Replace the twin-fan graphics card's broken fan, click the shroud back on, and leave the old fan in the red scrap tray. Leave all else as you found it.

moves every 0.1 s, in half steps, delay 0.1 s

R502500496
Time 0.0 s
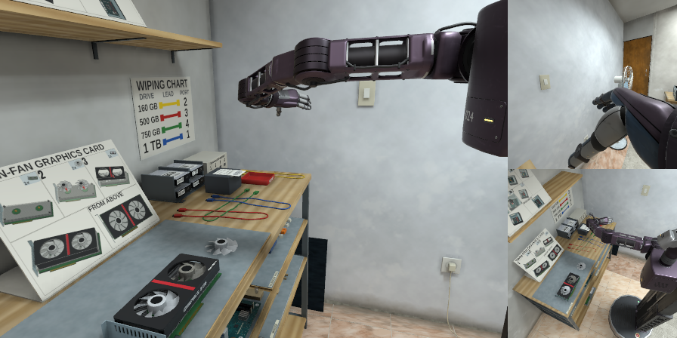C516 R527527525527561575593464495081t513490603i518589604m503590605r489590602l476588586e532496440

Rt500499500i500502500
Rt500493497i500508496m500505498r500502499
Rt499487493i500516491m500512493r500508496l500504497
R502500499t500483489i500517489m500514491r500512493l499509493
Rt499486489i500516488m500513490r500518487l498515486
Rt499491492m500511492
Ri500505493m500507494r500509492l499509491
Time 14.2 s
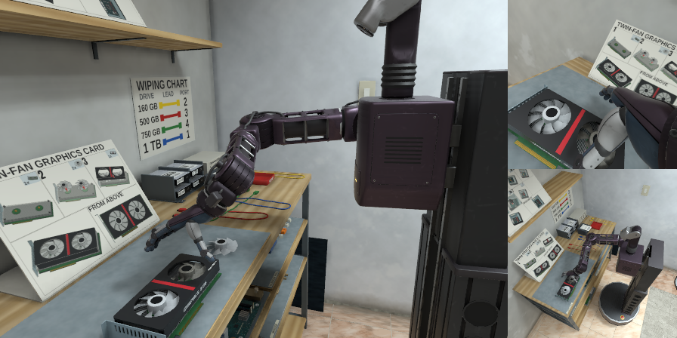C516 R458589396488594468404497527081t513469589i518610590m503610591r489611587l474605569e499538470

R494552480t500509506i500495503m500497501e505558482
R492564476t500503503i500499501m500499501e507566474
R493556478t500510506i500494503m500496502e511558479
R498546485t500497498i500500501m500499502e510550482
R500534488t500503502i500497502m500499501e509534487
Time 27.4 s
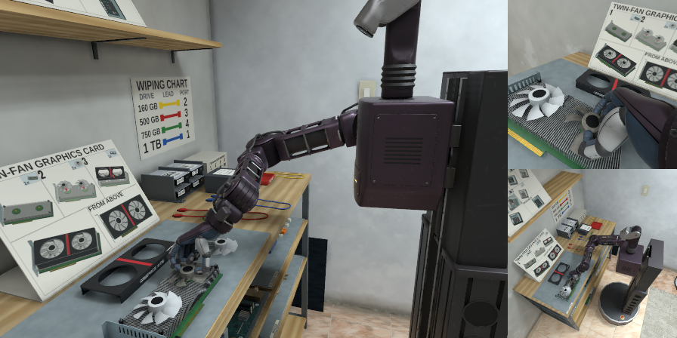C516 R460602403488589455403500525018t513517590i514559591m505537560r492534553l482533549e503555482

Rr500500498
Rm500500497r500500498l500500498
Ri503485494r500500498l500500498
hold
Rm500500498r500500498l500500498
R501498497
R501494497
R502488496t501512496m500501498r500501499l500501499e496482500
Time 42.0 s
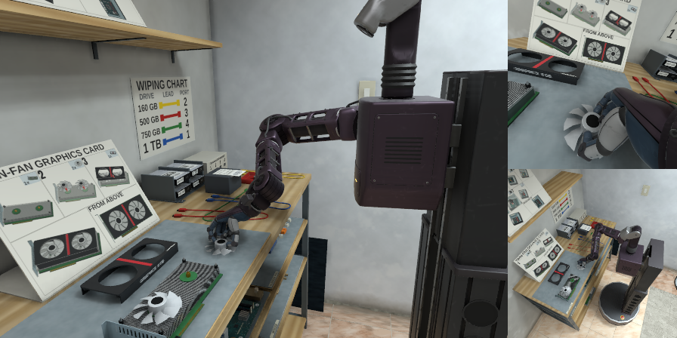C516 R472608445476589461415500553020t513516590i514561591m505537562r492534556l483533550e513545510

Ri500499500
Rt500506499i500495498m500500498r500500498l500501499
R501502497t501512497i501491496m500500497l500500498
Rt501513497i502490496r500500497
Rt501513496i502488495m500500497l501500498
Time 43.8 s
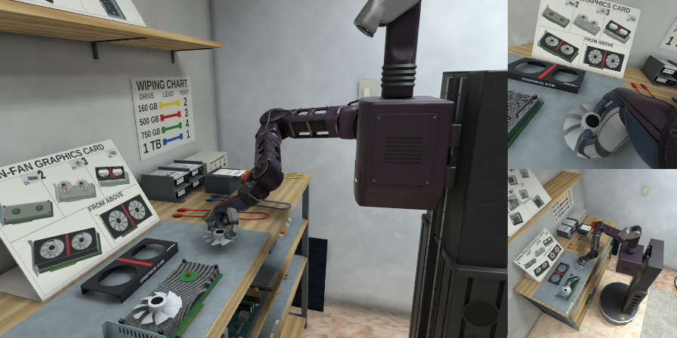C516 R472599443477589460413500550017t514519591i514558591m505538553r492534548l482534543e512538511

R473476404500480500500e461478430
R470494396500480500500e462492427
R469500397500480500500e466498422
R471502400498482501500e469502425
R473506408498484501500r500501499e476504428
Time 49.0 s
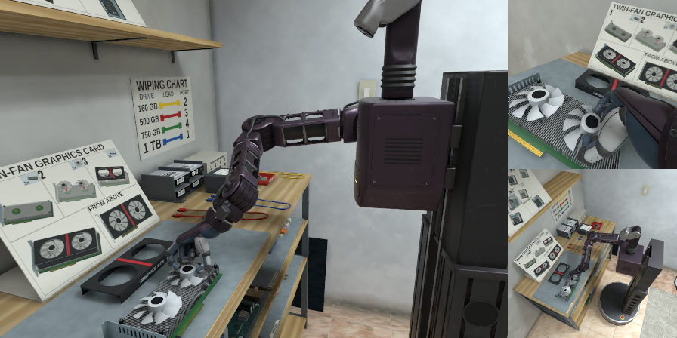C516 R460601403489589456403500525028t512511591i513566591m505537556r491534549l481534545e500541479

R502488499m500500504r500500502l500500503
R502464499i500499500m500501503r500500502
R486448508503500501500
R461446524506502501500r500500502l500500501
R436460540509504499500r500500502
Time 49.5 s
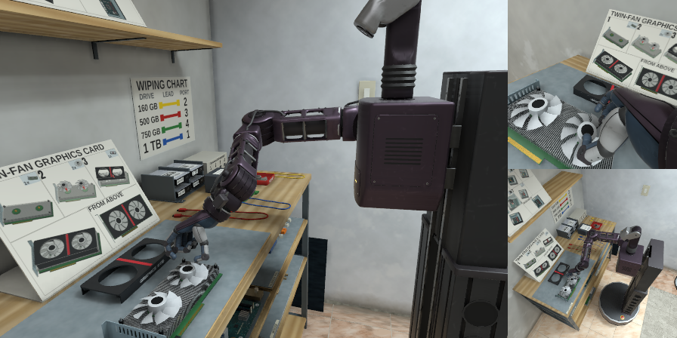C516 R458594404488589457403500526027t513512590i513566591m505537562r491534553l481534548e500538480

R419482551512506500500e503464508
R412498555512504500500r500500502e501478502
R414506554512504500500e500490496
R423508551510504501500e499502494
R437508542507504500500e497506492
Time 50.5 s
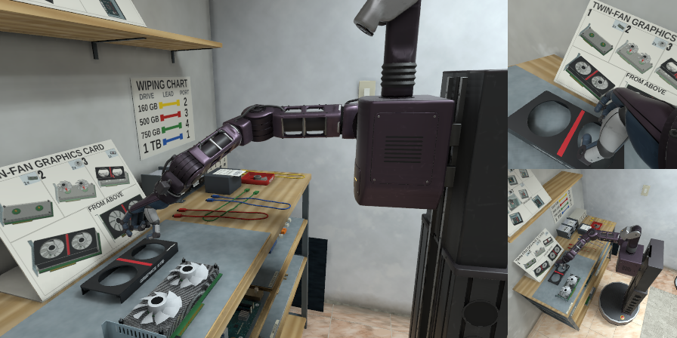C516 R427592424487594468405497530027t513512590i513566591m505537562r491534556l481534549e499534480

hold
R502502499l501499501
Rt500497504i500506503m500501504r500500501
Rt501486510i500520505m499508519r500501512l501499504
Rt501473509i502535501m498538534r498521536l499505525
Rt500465499i504534496m498566526r496556538l495534538
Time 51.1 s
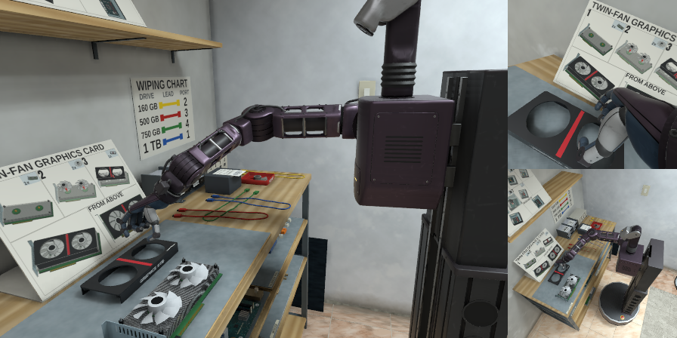C516 R427592424487594468405497530042t514505597i513578596m504540574r492533562l482532552e499534480

Rt499469490i505523494m499566509r496570521l490565522
Ri503512495r500554501l492567497
Rr502525493l496542484
Rt500498497r502513493l501514489
R501506497t500502502i500498503m500498502r501505498
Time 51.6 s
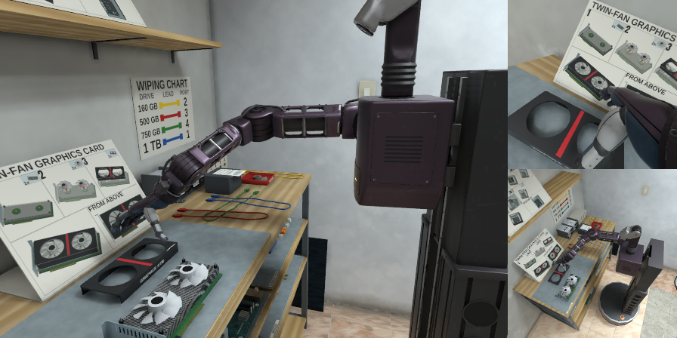C516 R427592424487594468405497530081t513469590i518609590m503610591r489604592l473602573e500534480

R498528489t500503502i500498502m500498501
R496552482t500502501i500497502m500497502
R493562478t500504503i500497502
R494558480500500500500t500509506i500495503m500497502
R497546483t500501501i500500501m501500500
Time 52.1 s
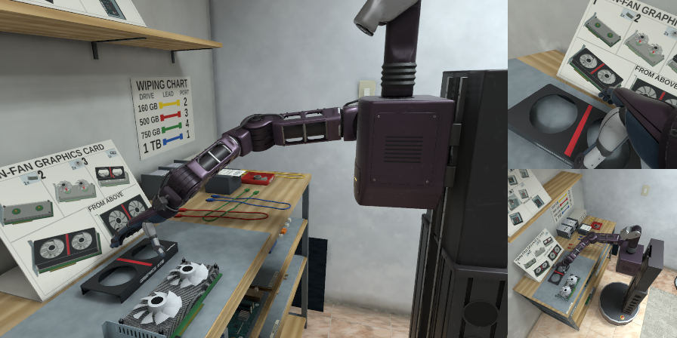C516 R426601421487594468405497530081t513473593i517606593m503607593r490608590l475603573e499540476

R498534489t500497498i500501499e499530484
R500520493m500501500e500520493
R501508497i500501499
hold
hold
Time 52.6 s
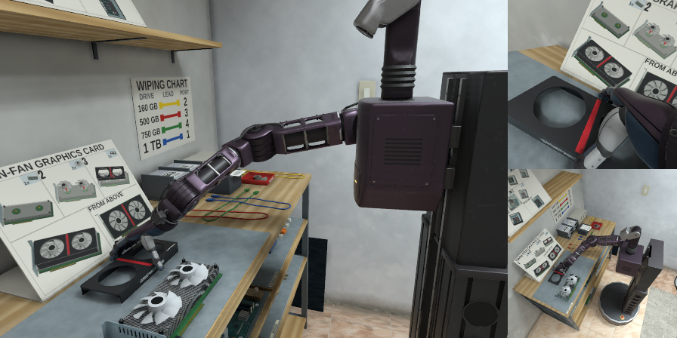C516 R426607419487594468405497530081t513472592i517607592m503608594r490608590l475603573e499546472

hold
Rt500505504i500495504m500495504r500495504l502495505
hold
Ri500495504m500495504r500495504
Rt500498498i500495504m500494504r500495504l500501500
Ri500495503m500494503r500495503
Ri500494504m500494504r500495503
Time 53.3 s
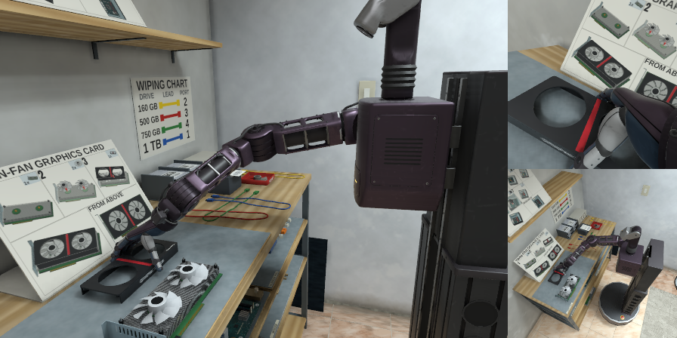C516 R426607419487594468405497530081t513475595i517601597m503602598r490602595l476600576e499546472

Ri500499501m500495503r500495503
Rm500495503r499496503
Rm500494503r499501500
Ri500496502m500499500r500499500l500499500
Rt500506504i500492503m500498500r500498501
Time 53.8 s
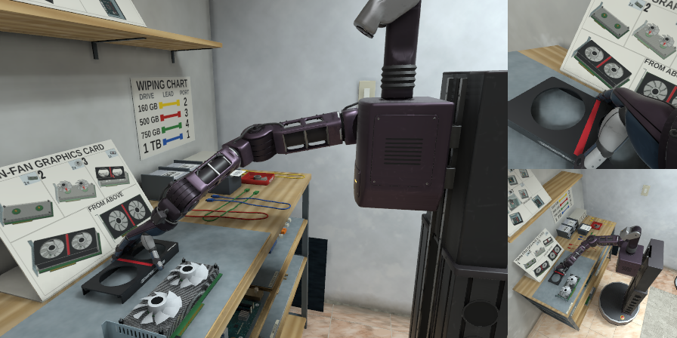C516 R426607419487594468405497530081t513472592i517599599m503594603r490597598l476599577e499546472

Rt500513507i500489504m500496500r500497501l500499501
Rt500515508i500489504m500495501l500499501
Rt499508504i500494503m500497501r500498501
Rt499510504i500490504m500494502
Rt499510504
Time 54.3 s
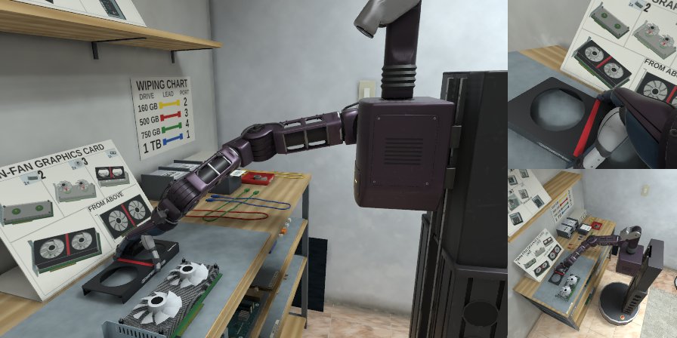C516 R426607419487594468405497530081t514480598i518594601m503593603r490595599l477597579e499546472

Rt499511504i499488504m500493502r500498501
Rt499511504i499487504
Rt500513504m500493501r500497501
R501500497
R501484497t500515505i500486504m500492501l500499501
R501464497e497488511
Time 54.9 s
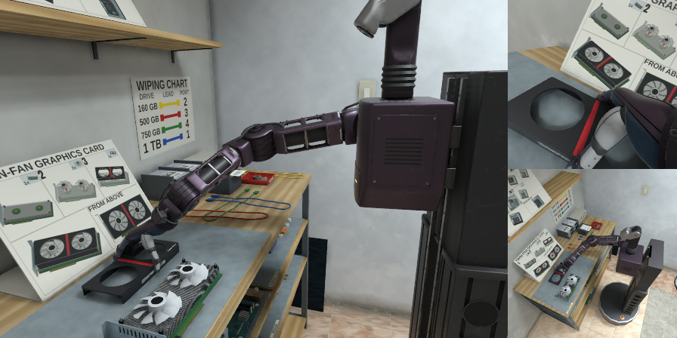C516 R426606419487594468405497530081t514482599i518594601m503593604r490595599l477597579e499546472

R500450500e498482515
R502448499
R502456499t498515505
R502466499
R500482500
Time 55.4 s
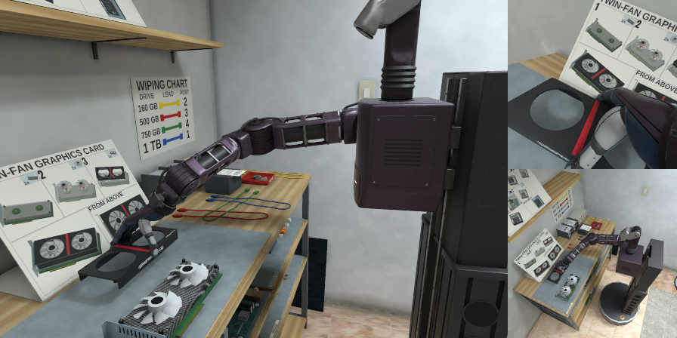C516 R426596419487594468405497530081t514481599i518594602m503592604r490594600l477596579e499542475

R502494499
hold
hold
R502500499
R511498488
R533492470
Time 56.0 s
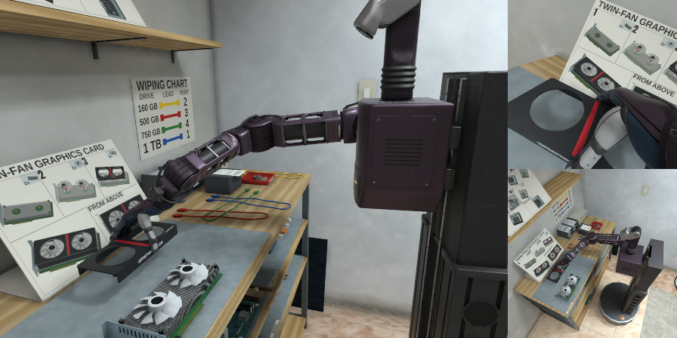C516 R426594419487594468405497530081t514481599i518593602m503592604r490594600l477596580e499541476

R554488450t497516505m501493501r500499500
R567486437
R574490430500502500500e499504479
R576494429e500526474
R575498432e501528471
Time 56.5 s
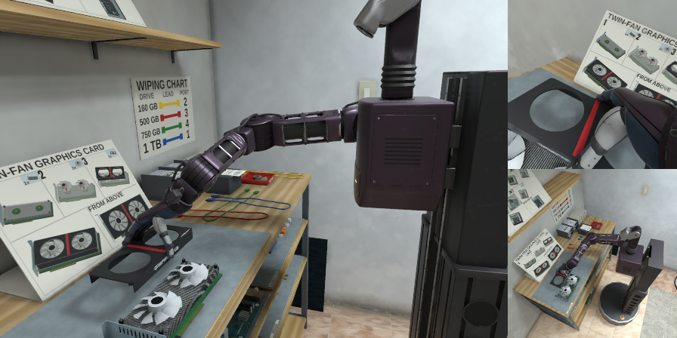C516 R440591406487594468405497531081t512481599i518593602m504592604r490594599l477596579e499540474

R570502435500500500500e500520467
R561508443t500516505i499487504r500500501l499500500e500510467
R550520455e500508467
R533526470500500500500
R518528484r500496501
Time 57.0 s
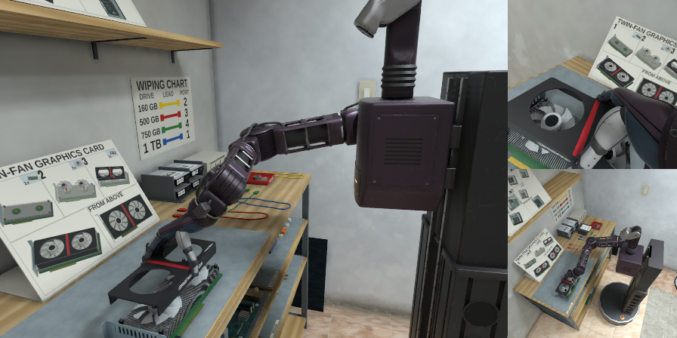C516 R455593392486594468405497531081t513481599i518594602m504592604r490595600l476596580e499545466

R508522495l500493505
R503514498
Rm500492501r500499500l500495504
hold
Rt495516505r500501500l500499501
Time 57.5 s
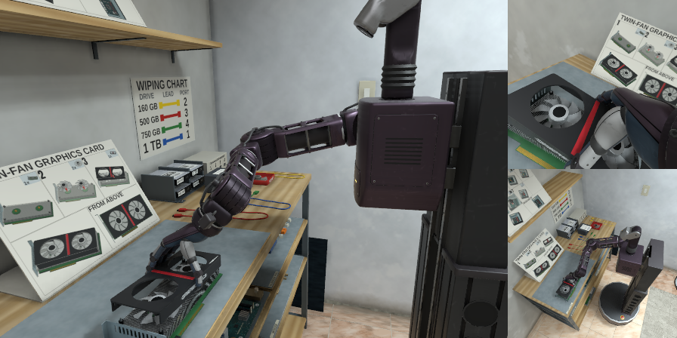C516 R456596391486594468405497531081t515481599i517593602m504592604r489593600l476592583e500548464

hold
Ri501486504l501499500
Rr500498501
hold
hold
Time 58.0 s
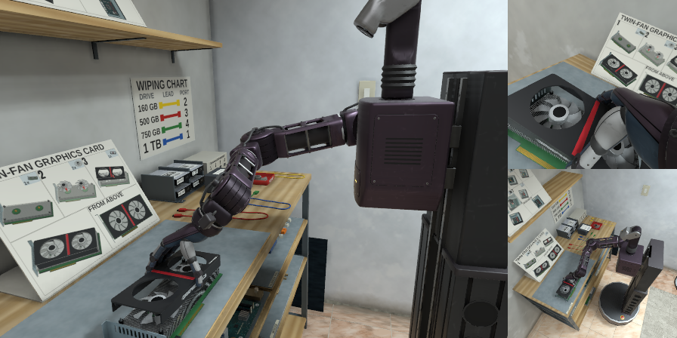C516 R456596391486594468405497531081t514481599i518594602m504592604r489594600l477592583e500548464

R500500500504500500500
R500500500508498497500r500498501l499500500
R502500499511498495500
R502500499511498495500
R502500499508498497500r500497501l500501499
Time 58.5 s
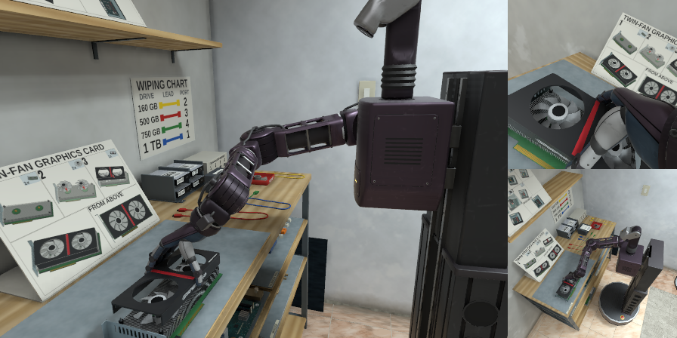C516 R456596391488596473405497530081t514481599i518593602m504592604r489593600l477592583e500547462

hold
hold
hold
hold
R502504499t496517505i500486505m500492502l500502499
R502506499
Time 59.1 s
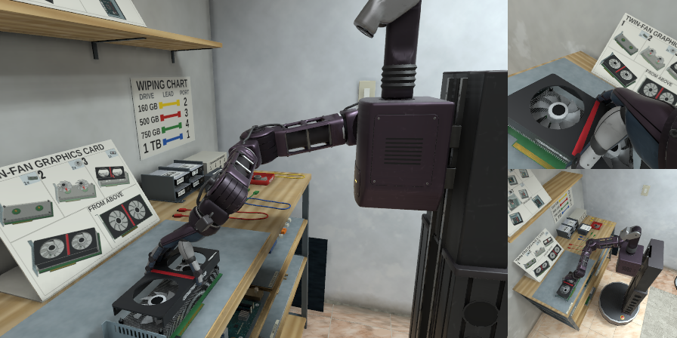C516 R456596391489596475404497529081t514481599i518593602m504592604r489593600l477593582e499546461

R503510501
R503514501t498517505i500484504l500502499
R500518500t499517505m501491501l499507494
R500518500i500485504r500497501l499500500
R502516499l499492506
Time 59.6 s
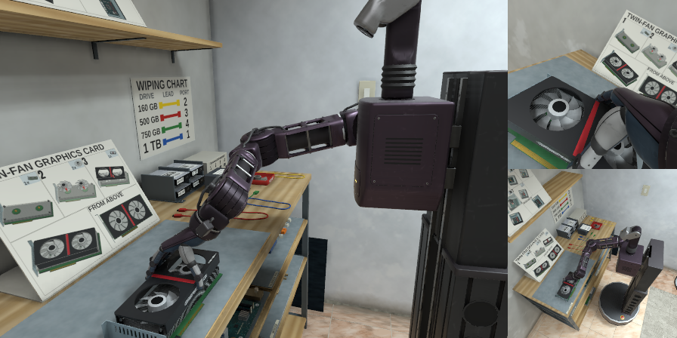C516 R456599392489596475404497529081t512481599i518593602m504592605r490594600l477597579e500548461

R502516499t499516505l500499501
R502514499l500494504
R502512499
R502512499m500492501l500496503
Rl500499500
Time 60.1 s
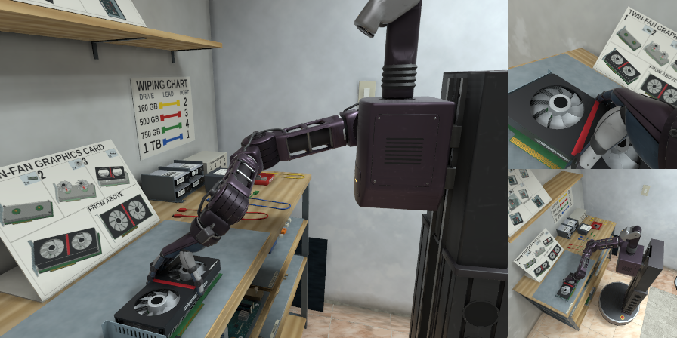C516 R456602392489596475404497529081t514480599i518593602m504592605r490593600l477592583e500550461

hold
Rt497517505l500497502
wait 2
R502510499
R502518499
R502522499e504520500
R502524499e506526501
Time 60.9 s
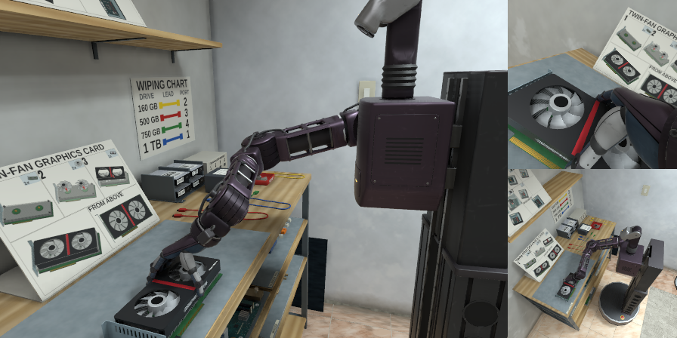C516 R456602392488596476404496529081t514481599i518594602m504592605r490593600l477592583e500550460

R502526499e506526501
R500526500t499516505m499492501l499495504e506524501
hold
hold
hold
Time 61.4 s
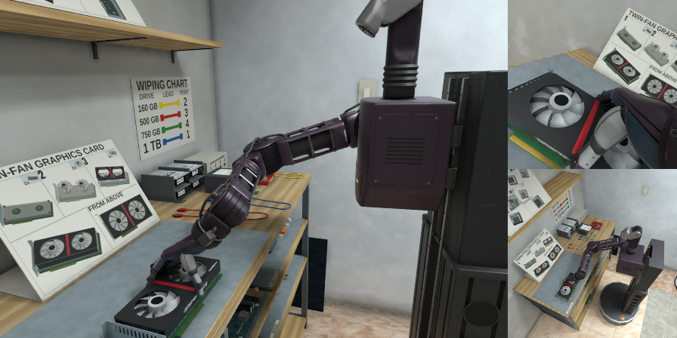C516 R456603392488596476404495529081t516481599i519594601m504592604r490593600l478593582e501554461

R502510499
R499498498
R499494498
R502492499
Rt499516505i499487504m500493501l500497502
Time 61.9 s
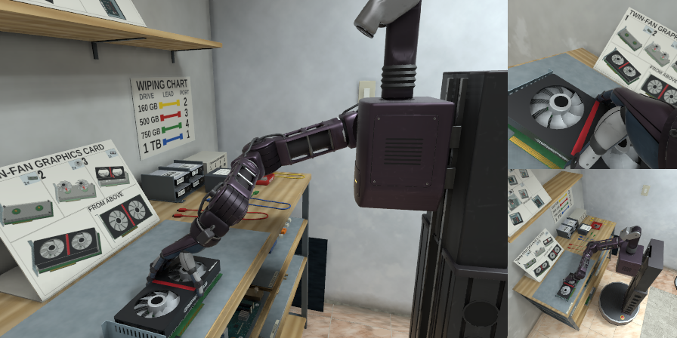C516 R456602392489596476404496529081t515481599i518593602m503592605r489593600l477592583e501554461

hold
hold
R503500501500500500500
hold
hold
hold
R502500499500500500500
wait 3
Rt503512504i500490503m500495500r500499501l500498501
Rt500503501i500497501m500498500r500499500l500499500
Rt500499499i500501499m500501499r500501499l500501499
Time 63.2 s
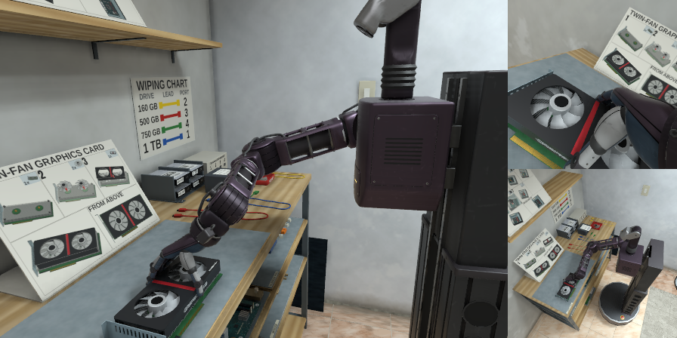C516 R456602392490596476404497528081t516481599i517594602m503592604r489593601l477592583e501554461

Rt498497498i500503498m500503498r500503498l500503498
Rt500495497i500505497m500506496r500505497l500504497
Rt499489491i500513490m500515489r500514491l498512489
Rt497491490i500511492m500512491r500512492l498509491
Rt497496496i500507495
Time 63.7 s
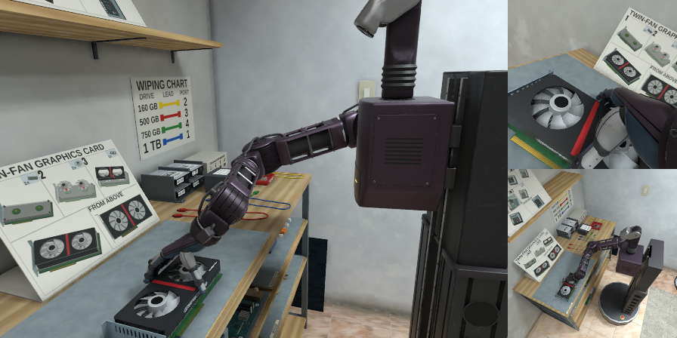C516 R456602392490596475404497528081t515472594i517603595m503603597r489602595l476599577e501554461

Rt498501500
hold
R503496501i500499500
R504472507500502500500e494476509
R508444514l500500501e486438516
R518418514e483398518
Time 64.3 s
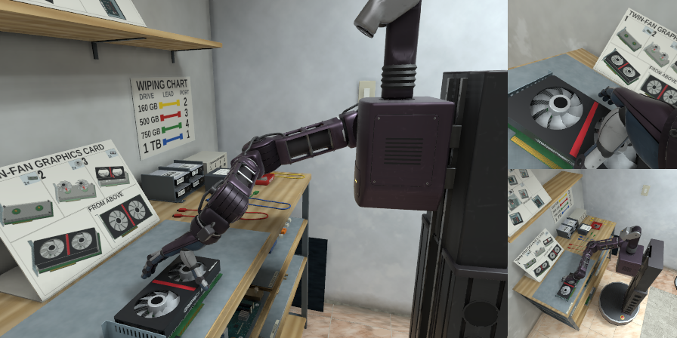C516 R456600392489596476404497529081t512472592i517607592m503607593r489608591l475604572e501552462

R530406514e487378520
R543406508e497372511
R550410501e507376503
R550426497e513394494
R543440497e516416495
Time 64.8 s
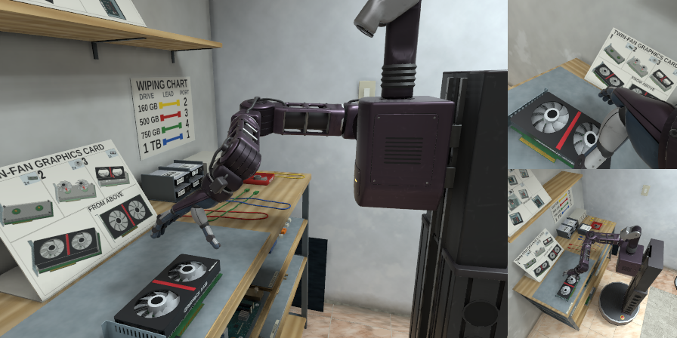C516 R464578395489596475405496529081t513472592i517607592m503607593r489608591l475603572e499525465

R532456499e514440496
R522468498e511458498
R513484499
hold
R502502499
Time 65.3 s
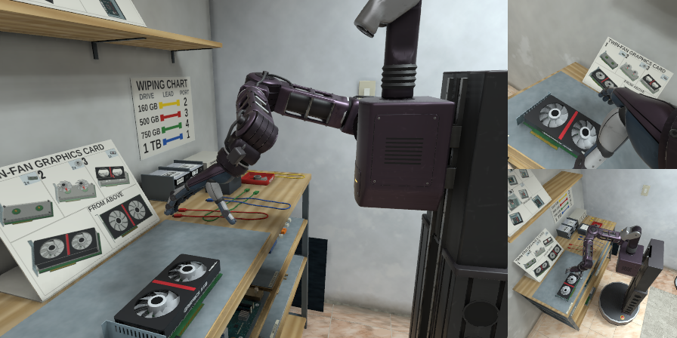C516 R471567395489596475404497529081t513472592i517607592m503607593r489608591l475603572e501512465

hold
hold
hold
hold
hold
